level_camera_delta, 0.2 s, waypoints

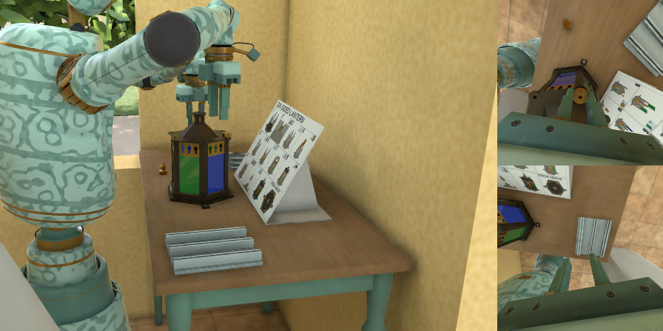R -64 235 1176, 0 100 -1, 57 0 -82, 34. L -159 353 1591, 1 100 -1, 92 0 39, 24. Base. Camera 1336, 1 29 96, 100 -2 0

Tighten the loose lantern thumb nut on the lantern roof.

R499500500 L499499501500487500476 B500500500
